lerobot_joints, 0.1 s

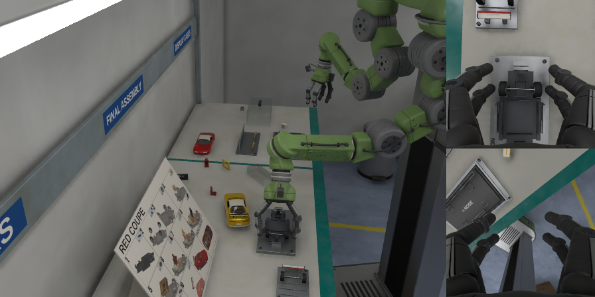R joints 78 -54 86 82 65 -147 126, 162 -474 160, 10 -1 -100, -79 -60 -7, 72, tips 18 -44 147, 18 44 146, -18 44 146, -18 -44 146. L joints -4 -16 62 47 119 105 -45, 518 280 44, 13 45 -88, 96 -28 0, 81, tips 18 49 146, 18 -48 146, -18 -49 146, -18 49 146. Torso joints 753. Base. Camera 830 1385 875, -12 -89 -44, -99 14 0
{"right_j1.pos": 78.3, "right_j2.pos": -53.9, "right_j3.pos": 86.4, "right_j4.pos": 81.9, "right_j5.pos": 65.1, "right_j6.pos": -147.1, "right_j7.pos": 126.3, "right_grip.pos": 57, "right_thumb_x.pos": 18.4, "right_thumb_y.pos": -44.0, "right_thumb_z.pos": 146.9, "right_index_x.pos": 18.4, "right_index_y.pos": 43.6, "right_index_z.pos": 146.4, "right_middle_x.pos": -18.4, "right_middle_y.pos": 43.6, "right_middle_z.pos": 146.4, "right_ring_x.pos": -18.4, "right_ring_y.pos": -43.6, "right_ring_z.pos": 146.4, "left_j1.pos": -4.5, "left_j2.pos": -16.3, "left_j3.pos": 62.0, "left_j4.pos": 47.2, "left_j5.pos": 119.1, "left_j6.pos": 105.2, "left_j7.pos": -44.7, "left_grip.pos": 64, "left_thumb_x.pos": 18.4, "left_thumb_y.pos": 48.7, "left_thumb_z.pos": 146.4, "left_index_x.pos": 18.4, "left_index_y.pos": -48.5, "left_index_z.pos": 146.2, "left_middle_x.pos": -18.4, "left_middle_y.pos": -49.1, "left_middle_z.pos": 146.5, "left_ring_x.pos": -18.4, "left_ring_y.pos": 49.1, "left_ring_z.pos": 146.2, "t1.pos": 753.0, "forward.pos": 0.0, "left.pos": 0.0, "turn_left.pos": 0.0}

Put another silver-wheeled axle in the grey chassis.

{"right_j1.pos": 78.3, "right_j2.pos": -53.9, "right_j3.pos": 86.4, "right_j4.pos": 81.9, "right_j5.pos": 65.2, "right_j6.pos": -147.1, "right_j7.pos": 126.2, "right_grip.pos": 57, "right_thumb_x.pos": 18.4, "right_thumb_y.pos": -43.9, "right_thumb_z.pos": 146.0, "right_index_x.pos": 18.4, "right_index_y.pos": 44.3, "right_index_z.pos": 146.6, "right_middle_x.pos": -18.4, "right_middle_y.pos": 44.3, "right_middle_z.pos": 146.6, "right_ring_x.pos": -18.4, "right_ring_y.pos": -44.3, "right_ring_z.pos": 146.6, "left_j1.pos": -4.5, "left_j2.pos": -17.1, "left_j3.pos": 63.8, "left_j4.pos": 47.7, "left_j5.pos": 118.4, "left_j6.pos": 106.9, "left_j7.pos": -46.2, "left_grip.pos": 66, "left_thumb_x.pos": 18.4, "left_thumb_y.pos": 48.9, "left_thumb_z.pos": 146.4, "left_index_x.pos": 18.4, "left_index_y.pos": -50.5, "left_index_z.pos": 146.2, "left_middle_x.pos": -18.4, "left_middle_y.pos": -49.7, "left_middle_z.pos": 146.4, "left_ring_x.pos": -18.4, "left_ring_y.pos": 48.6, "left_ring_z.pos": 145.7, "t1.pos": 753.1, "forward.pos": 0.0, "left.pos": 0.0, "turn_left.pos": 0.0}
